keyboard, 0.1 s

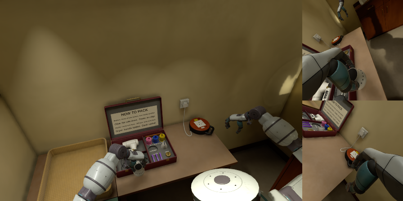R 613 1022 1060, 0 100 1, -66 -1 75, 58, tips 22 19 153, 30 97 155, 5 97 155. L -118 1097 782, 0 100 0, -84 0 -53, 49, tips 22 -22 153, 30 -91 155, 6 -92 154. Base. Camera 1249, -2 57 82, 100 3 0

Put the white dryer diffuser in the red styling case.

L> d10 r11 w23 q1 x14
